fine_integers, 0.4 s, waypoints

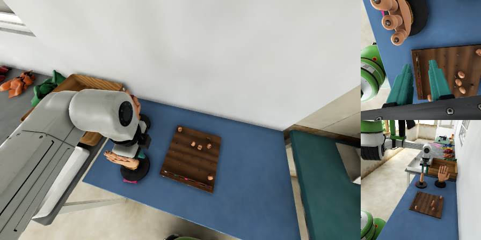R 609 355 1038, 0 -1 -100, 100 -4 0, 28. Base. Head 10 59. Camera 509 207 1439, 51 9 -86, 17 -99 0
60858,35461,103807,22589,21759,-77,2783,0,0,0,1725,10292

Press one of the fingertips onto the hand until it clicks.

68070,22294,96633,24063,20124,-11,2783,22,8,3,1714,10285
